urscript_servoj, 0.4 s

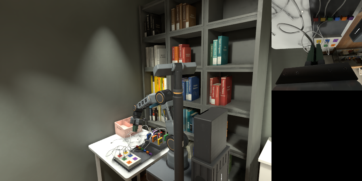R joints 4 13 109 21 64 67, 460 32 188, -5 32 -95, -99 -16 0, 3. Torso joints 400. Base. Camera -495 832 762, 74 -65 -18, -67 -74 -6
servoj([0.0694, 0.2253, 1.8964, 0.3590, 1.1239, 1.1684])
rq_move(246)
set_torso([0.400])
set_base([0.000, 0.000, 0.0000])

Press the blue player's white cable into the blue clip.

servoj([-0.0750, 0.0376, 2.1581, 0.2228, 0.9761, 1.3593])
rq_move(245)
set_base([0.000, 0.000, 0.0005])
